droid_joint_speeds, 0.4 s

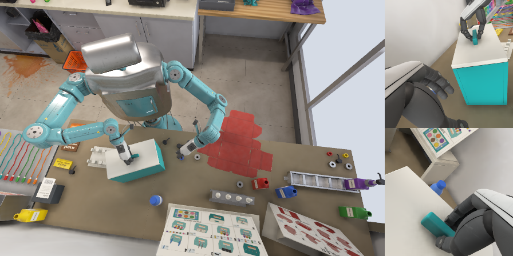R joints 104 31 -104 132 49 -83 100, 417 -69 244, 3 0 -100, 99 13 3, 10, tips 15 33 124, 19 58 125, 4 59 125. L joints 39 47 -15 110 92 -90 -8, 419 221 263, -27 -25 -93, -61 79 -3, 50, tips 15 -14 124, 21 -79 125, 4 -80 125. Torso joints 323. Base. Camera 690 238 1205, -38 5 -93, 16 99 -1

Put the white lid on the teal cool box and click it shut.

[-0.03, -0.01, -0.06, -0.03, -0.06, 0.04, 0.02, 1.00, -0.004, 0.001, -0.001, 0.000, 0.000, 0.000, 0.000, 0.000, 0.000, -0.01, -0.01, -0.01, -0.03, -0.01, 0.01, -0.02, 0.47, 0.000, 0.000, 0.000, 0.000, 0.000, 0.000, 0.000, 0.000, 0.000, 0.006, 0.000, 0.000, 0.000]
